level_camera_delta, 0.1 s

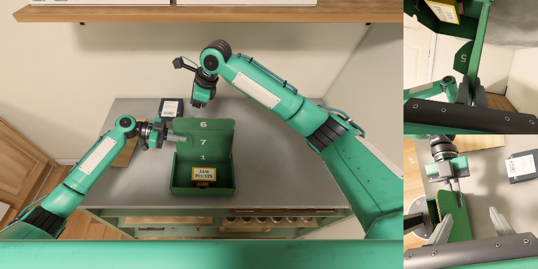R -35 446 464, -35 94 3, 6 -1 100, 71. L -69 553 422, 97 22 -5, 5 0 100, 8. Base. Head 0 52. Camera 1593, 0 79 62, 100 0 0

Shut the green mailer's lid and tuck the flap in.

R500508482500500500503 L501500500499500500492 B500500500
